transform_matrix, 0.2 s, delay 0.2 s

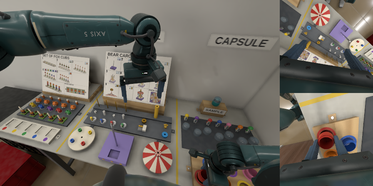R 212 -310 53, 0 -1 -100, 91 -40 0, 43. L 409 -77 361, 0 0 -100, 0 100 0, 110. Base. Head -10 40. Camera 113 -15 630, 75 -13 -64, -17 -98 0
right matrix: 0.404 0.915 -0.003 0.212 0.915 -0.404 -0.007 -0.310 -0.008 0.000 -1.000 0.053; gripper: 0.043
left matrix: -1.000 0.000 0.000 0.409 0.000 1.000 0.000 -0.077 0.000 0.000 -1.000 0.361; gripper: 0.110
base: 0.000 0.000 0.000
head: -0.174 0.698

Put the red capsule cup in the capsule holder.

right matrix: 0.404 0.915 -0.003 0.212 0.915 -0.404 -0.008 -0.311 -0.008 0.000 -1.000 0.039; gripper: 0.037
head: -0.176 0.698
